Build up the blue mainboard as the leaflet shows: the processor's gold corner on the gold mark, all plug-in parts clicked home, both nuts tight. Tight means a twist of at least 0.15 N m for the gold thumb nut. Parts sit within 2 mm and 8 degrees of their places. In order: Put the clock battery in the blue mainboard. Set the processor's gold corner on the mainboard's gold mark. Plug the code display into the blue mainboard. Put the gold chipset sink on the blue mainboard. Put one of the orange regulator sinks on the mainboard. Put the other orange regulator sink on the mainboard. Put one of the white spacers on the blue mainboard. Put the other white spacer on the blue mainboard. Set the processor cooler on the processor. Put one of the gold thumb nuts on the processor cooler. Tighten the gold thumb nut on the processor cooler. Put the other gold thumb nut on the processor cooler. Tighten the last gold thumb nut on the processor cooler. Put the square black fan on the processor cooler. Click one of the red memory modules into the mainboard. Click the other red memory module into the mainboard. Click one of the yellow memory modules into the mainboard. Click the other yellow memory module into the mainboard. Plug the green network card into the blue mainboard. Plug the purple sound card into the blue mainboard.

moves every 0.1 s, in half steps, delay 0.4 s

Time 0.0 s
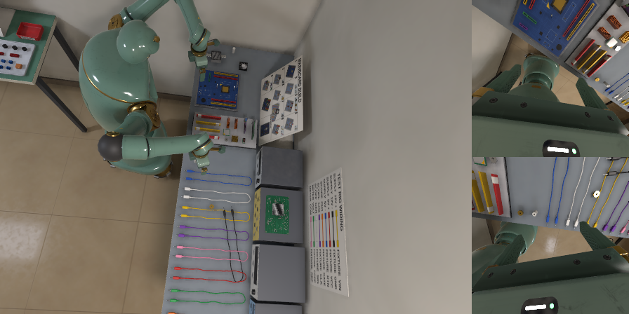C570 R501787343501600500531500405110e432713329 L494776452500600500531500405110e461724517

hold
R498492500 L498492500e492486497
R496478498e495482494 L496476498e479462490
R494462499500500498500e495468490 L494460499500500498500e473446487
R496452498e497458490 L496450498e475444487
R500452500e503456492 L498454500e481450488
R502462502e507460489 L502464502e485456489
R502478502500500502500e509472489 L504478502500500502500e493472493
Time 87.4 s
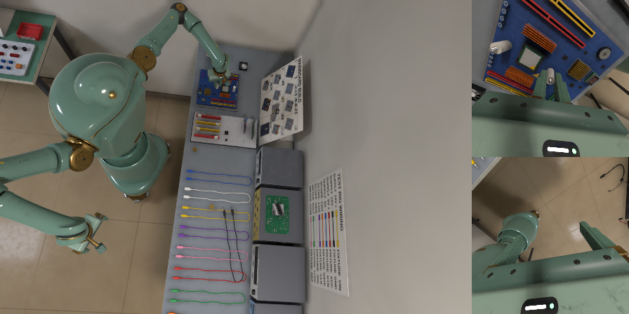C570 R410774263500600500461500408110e347701295 L519829467500600500404500471015e467758515

hold
hold
L500500500
hold
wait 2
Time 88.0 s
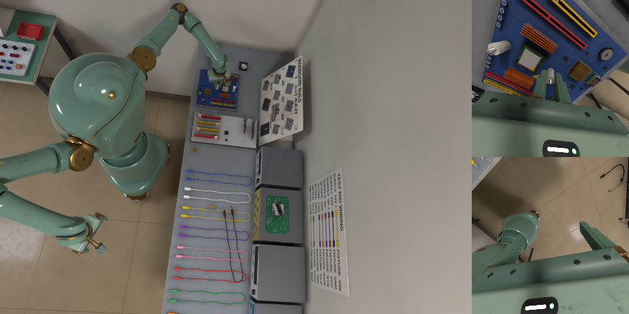C570 R410774263500600500461500408110e347701295 L520830467500600500404500471015e467758515

L500500500500500500514
L500500500500500500509
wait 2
L498496500
L498486500
L500468502500498500500
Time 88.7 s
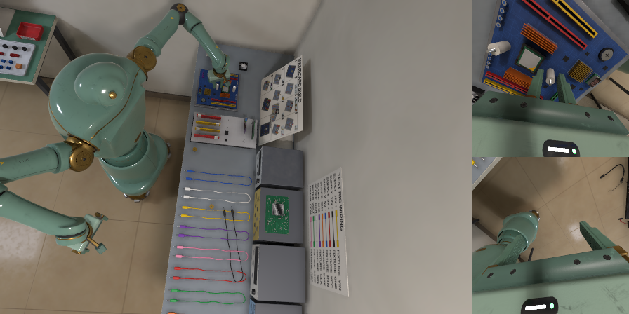C570 R410774263500600500461500408110e347701295 L520830467500600500404500471024e467759514

L499444512500488500500
L497430526500474500500
L496444559500458500500
L495470589500444500506
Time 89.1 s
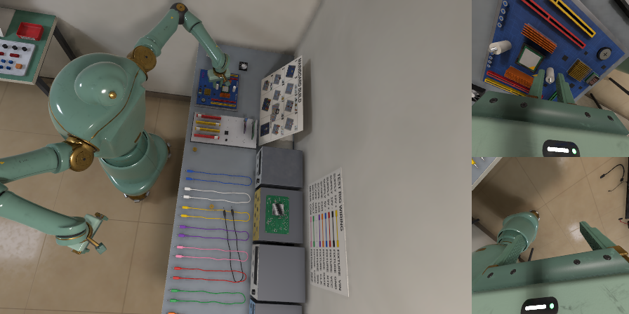C570 R410774263500600500461500408110e347701295 L519828467500600500404500471024e467758515

L495490605500432500500
L493498605500428502516
L493500605500426502500e459478508
L493500609500426500518e464482506
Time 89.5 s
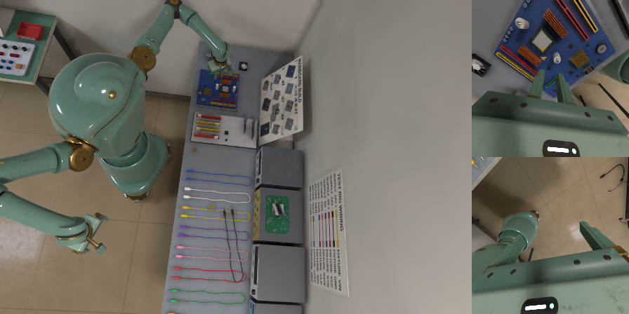C570 R410774263501600500461500408110e347701295 L519816476500600500414500449024e461753517

L493502605500430500500e474482503
L494508601502436500510e482488502
L496526577502450500500
L497542551502464500500
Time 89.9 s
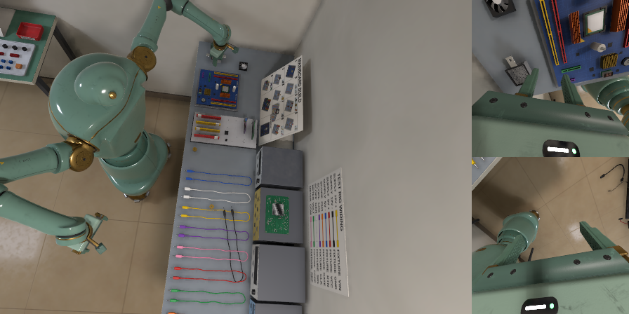C570 R410774263501600500461500408110e347701295 L518816499500600500453500412060e451746520

L498540524502480500500
L499528508
L500518500500498498500
L500512498
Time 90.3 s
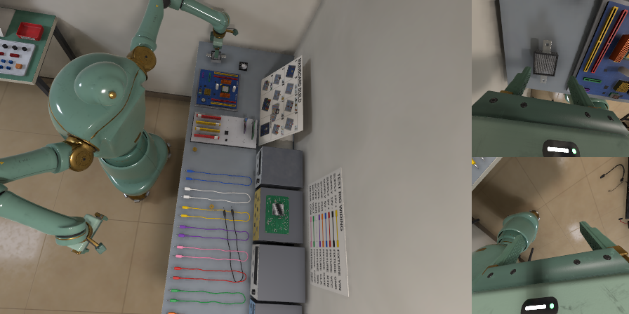C570 R410774263501600500461500408110e347701295 L517820518500600500494500400074e447744520

L500506500500500500500
hold
hold
hold
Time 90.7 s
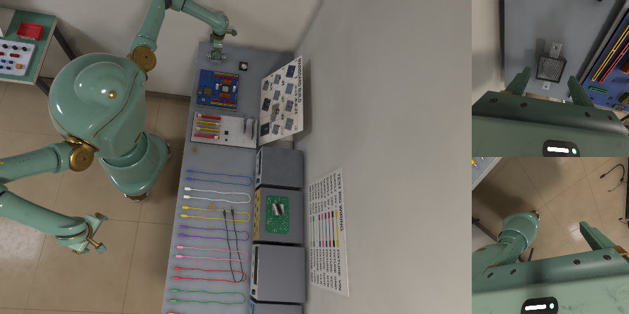C570 R410774263501600500461500408110e347701295 L516826520500600500501500400074e448745520

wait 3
L500504500
L500512500
L498522500
L498528500
L500530500
